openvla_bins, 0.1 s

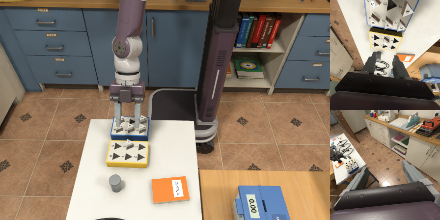R -309 -554 976, -48 87 -13, -84 -41 36, 94. L -111 36 797, -4 93 37, 100 5 -2, 45. Camera 755, 2 -67 -75

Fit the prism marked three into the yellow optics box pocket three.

128 128 128 128 128 128 255 128 125 127 128 128 128 123
